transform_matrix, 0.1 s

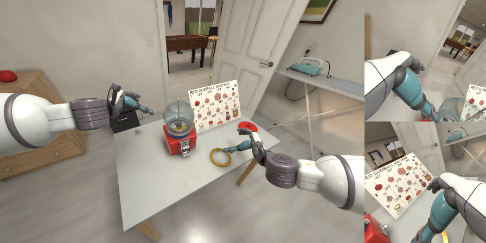R 640 -266 886, 57 56 -61, 73 -68 6, 119, tips 21 -24 146, 30 138 149, 6 138 150. L 718 190 1054, 52 -61 -60, -78 -62 -6, 119, tips 22 14 152, 30 -130 153, 5 -131 154. Base. Head 0 41. Camera 227 0 1377, 75 0 -66, 0 -100 0
right matrix: 0.377 0.732 0.568 0.640 0.480 -0.679 0.556 -0.266 0.792 0.064 -0.607 0.886; gripper: 0.119; thumb: 0.021 -0.024 0.146; index: 0.030 0.138 0.149; middle: 0.006 0.138 0.150
left matrix: 0.333 -0.785 0.523 0.718 -0.497 -0.617 -0.610 0.190 0.801 -0.057 -0.596 1.054; gripper: 0.119; thumb: 0.022 0.014 0.152; index: 0.030 -0.130 0.153; middle: 0.005 -0.131 0.154
base: 0.000 0.000 0.000
head: 0.002 0.722

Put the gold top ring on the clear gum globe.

right matrix: 0.308 0.814 0.492 0.624 0.544 -0.575 0.611 -0.250 0.781 0.079 -0.620 0.842; thumb: 0.021 -0.023 0.147; index: 0.030 0.135 0.150; middle: 0.006 0.136 0.150
left matrix: 0.409 -0.678 0.610 0.721 -0.424 -0.733 -0.531 0.235 0.808 -0.041 -0.588 1.031; middle: 0.005 -0.131 0.155
head: 0.003 0.722
